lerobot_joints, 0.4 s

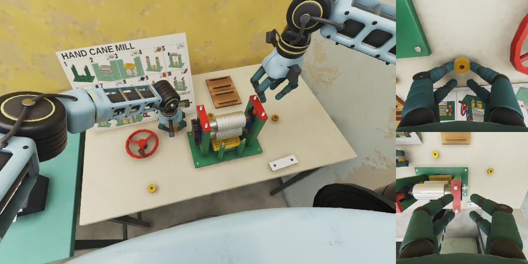R joints 86 72 -81 119 -89 95 -43, 413 -287 259, 1 0 -100, 0 -100 0, 29, tips 19 -22 131, 19 23 131, -19 22 131, -19 -22 131. L joints 78 1 -117 60 -97 55 152, 526 -12 19, 17 -2 -98, 10 99 0, 24, tips 18 20 131, 19 -20 131, -19 -17 130, -19 17 130. Torso joints 766. Base. Camera 118 -17 649, 48 -12 -87, -23 -97 0
{"right_j1.pos": 86.5, "right_j2.pos": 72.2, "right_j3.pos": -81.3, "right_j4.pos": 119.4, "right_j5.pos": -89.0, "right_j6.pos": 94.6, "right_j7.pos": -43.1, "right_grip.pos": 26, "right_thumb_x.pos": 19.0, "right_thumb_y.pos": -22.2, "right_thumb_z.pos": 130.9, "right_index_x.pos": 18.6, "right_index_y.pos": 22.5, "right_index_z.pos": 131.0, "right_middle_x.pos": -18.6, "right_middle_y.pos": 22.1, "right_middle_z.pos": 130.7, "right_ring_x.pos": -18.6, "right_ring_y.pos": -21.9, "right_ring_z.pos": 130.6, "left_j1.pos": 78.1, "left_j2.pos": 0.6, "left_j3.pos": -117.2, "left_j4.pos": 60.3, "left_j5.pos": -97.5, "left_j6.pos": 55.3, "left_j7.pos": 151.5, "left_grip.pos": 21, "left_thumb_x.pos": 18.4, "left_thumb_y.pos": 19.6, "left_thumb_z.pos": 130.7, "left_index_x.pos": 18.6, "left_index_y.pos": -20.4, "left_index_z.pos": 131.0, "left_middle_x.pos": -18.6, "left_middle_y.pos": -16.8, "left_middle_z.pos": 130.2, "left_ring_x.pos": -18.6, "left_ring_y.pos": 17.1, "left_ring_z.pos": 130.2, "t1.pos": 766.2, "forward.pos": 0.0, "left.pos": 0.0, "turn_left.pos": 0.0}

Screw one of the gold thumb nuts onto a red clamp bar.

{"right_j1.pos": 90.0, "right_j2.pos": 73.4, "right_j3.pos": -77.9, "right_j4.pos": 113.6, "right_j5.pos": -85.6, "right_j6.pos": 101.1, "right_j7.pos": -49.7, "right_grip.pos": 26, "right_thumb_x.pos": 19.0, "right_thumb_y.pos": -22.5, "right_thumb_z.pos": 130.9, "right_index_x.pos": 18.6, "right_index_y.pos": 23.1, "right_index_z.pos": 130.9, "right_middle_x.pos": -18.6, "right_middle_y.pos": 22.6, "right_middle_z.pos": 130.6, "right_ring_x.pos": -18.6, "right_ring_y.pos": -23.1, "right_ring_z.pos": 130.6, "left_j1.pos": 78.9, "left_j2.pos": 1.1, "left_j3.pos": -117.0, "left_j4.pos": 61.5, "left_j5.pos": -97.4, "left_j6.pos": 55.8, "left_j7.pos": 151.9, "left_grip.pos": 5, "left_thumb_x.pos": 18.4, "left_thumb_y.pos": 2.6, "left_thumb_z.pos": 125.4, "left_index_x.pos": 18.6, "left_index_y.pos": 4.1, "left_index_z.pos": 121.6, "left_middle_x.pos": -18.6, "left_middle_y.pos": 2.2, "left_middle_z.pos": 122.2, "left_ring_x.pos": -18.6, "left_ring_y.pos": -3.4, "left_ring_z.pos": 122.6, "t1.pos": 766.1, "forward.pos": 0.0, "left.pos": 0.0, "turn_left.pos": 0.0}
